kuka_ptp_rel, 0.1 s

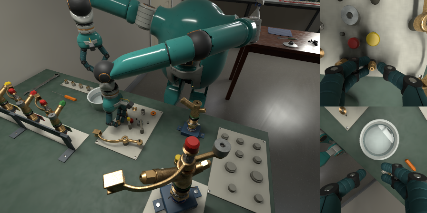R joints 126 99 -90 122 -70 89 -92, 401 -317 175, -1 0 -100, 77 -64 -1, 27, tips 0 -23 145, 12 21 146, -12 21 146. L joints 124 4 -102 42 -63 76 59, 534 -152 29, -1 -1 -100, 100 0 -1, 13, tips 0 15 146, 12 -15 146, -12 -15 146. Torso joints 412. Base. Camera 881 174 537, -67 -27 -69, -39 92 2

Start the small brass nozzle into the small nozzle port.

R: GRIP(26.6)
L: GRIP(3.8)
L: SET_thumb({thumb_x 0.0, thumb_y -1.5, thumb_z 0.0})
L: SET_index({index_x 0.0, index_y 1.5, index_z 0.0})
L: SET_middle({middle_x 0.0, middle_y 1.5, middle_z 0.0})
